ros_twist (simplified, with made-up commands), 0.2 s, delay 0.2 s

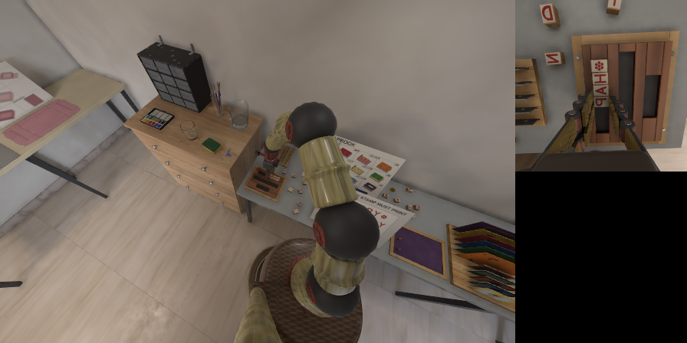R 564 192 44, 0 0 -100, -94 33 0, 25. Base. Camera 45 202 957, 50 6 -86, 12 -99 0

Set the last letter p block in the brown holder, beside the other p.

twist: {linear: {x: -0.005, y: 0.002, z: 0.014}, angular: {x: 0.00, y: 0.00, z: 0.00}}
gripper: {position: 0.040}
cmd_vel: {linear: {x: 0.000, y: 0.000}, angular: {z: 0.00}}
